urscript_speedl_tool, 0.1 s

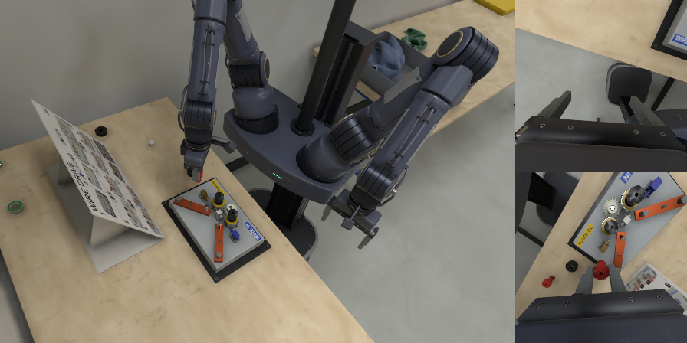R -57 798 635, 0 100 0, -17 0 -99, 27. L 354 796 479, 0 100 0, -76 0 65, 110. Base. Camera 1791, 11 77 63, 99 -15 0

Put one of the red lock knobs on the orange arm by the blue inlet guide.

speedl(in_tool([0.105, 0.241, 0.006, 0.07, -0.02, -1.45]), a=5) # right
rq_move(221) # right
speedl(in_tool([0.000, 0.000, 0.000, 0.00, 0.00, 0.00]), a=5) # left
rq_move(0) # left
set_base([0.000, 0.000, 0.00])
